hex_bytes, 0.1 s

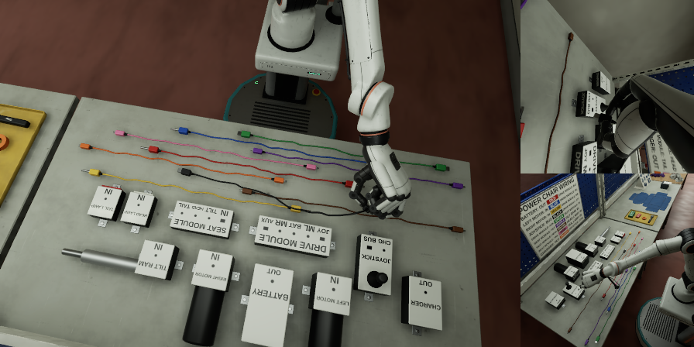R 285 807 223, -31 83 -47, 74 -11 -67, 4, tips 24 48 154, 25 83 156, 9 64 89, -14 60 80, -31 59 72. Base. Camera 1790, 1 93 37, 100 -1 0

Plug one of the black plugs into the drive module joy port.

7BB7CF8927B673E76DFFF800800800800800800800800800800800800800800800800800800
